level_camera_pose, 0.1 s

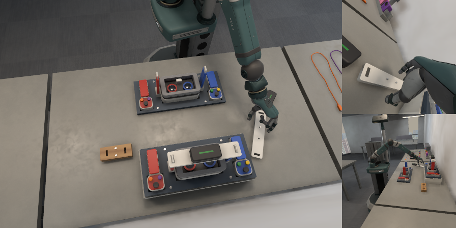R 380 777 290, -6 94 -33, 72 -19 -67, 48, tips 15 4 124, 15 89 125, 7 43 74. Base. Camera 826, 3 92 39, 100 -3 0
R595694322494594467572481433048t500500500i500500500m500500500 B500500500

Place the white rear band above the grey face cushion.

R596695320487587452586485450047t500501500m500501500
